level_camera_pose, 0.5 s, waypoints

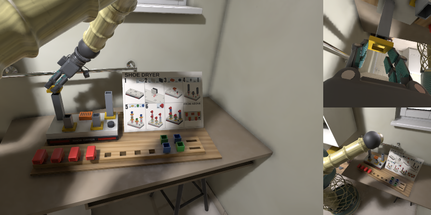R -450 379 796, -71 69 -12, 17 0 -98, 53. Camera 633, 3 51 86, 100 -6 0
R388595449429569488517500402053

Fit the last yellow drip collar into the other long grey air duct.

R388596449429569488517501401043
